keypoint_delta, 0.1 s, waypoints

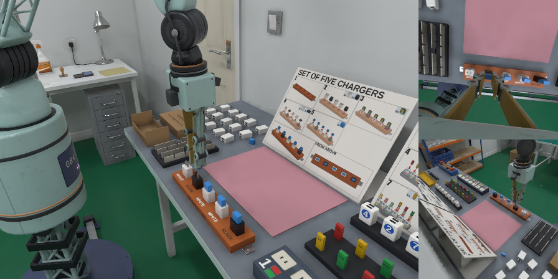R -55 423 727, 1 100 2, 45 1 -89, 21. Base. Camera 536, -2 45 89, 100 5 0

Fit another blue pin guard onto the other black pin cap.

R498510500505500479487500516 B500500500
